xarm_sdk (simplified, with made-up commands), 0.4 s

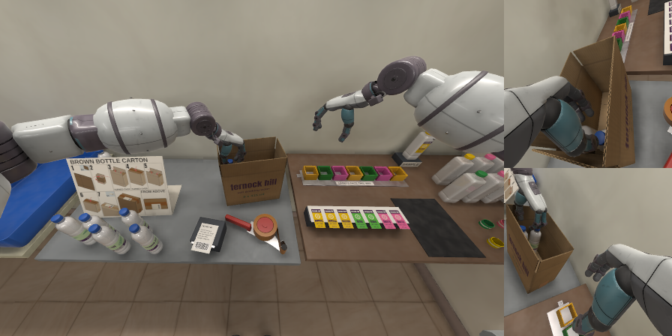R 692 -301 1163, 1 -1 -100, 77 63 0, 85, tips 21 5 153, 34 110 155, 9 111 155. L 672 86 1020, -7 8 -99, -67 73 11, 37, tips 21 -29 154, 34 -86 154, 9 -87 155. Base. Head 0 46. Camera 133 0 1531, 70 0 -72, 0 -100 0
right.set_servo_cartesian([691.7, -301.2, 1162.6, 180.0, 0.7, 129.3])
right.set_gripper_position(607)
right.move_thumb(21.3, 5.2, 153.1)
right.move_index(33.7, 110.3, 154.9)
right.move_middle(9.1, 111.0, 154.5)
left.set_servo_cartesian([671.6, 86.5, 1020.0, 173.9, 0.0, -137.3])
left.set_gripper_position(266)
left.move_thumb(21.2, -28.8, 153.5)
left.move_index(34.1, -86.3, 154.4)
left.move_middle(8.7, -86.6, 154.5)
base.move(0.0, 0.0, 0.0)
head.move(0.1, 45.8)

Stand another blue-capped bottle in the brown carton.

right.set_servo_cartesian([691.8, -301.3, 1163.0, 179.9, 0.7, 129.3])
right.set_gripper_position(610)
right.move_thumb(20.7, 5.1, 153.0)
right.move_index(33.7, 110.1, 154.9)
right.move_middle(8.7, 111.5, 154.8)
left.set_servo_cartesian([667.6, 91.6, 1105.4, 173.8, 0.0, -137.3])
left.move_thumb(20.9, -28.4, 154.0)
left.move_index(34.1, -86.4, 154.4)
left.move_middle(8.7, -87.0, 154.5)
head.move(0.2, 45.9)
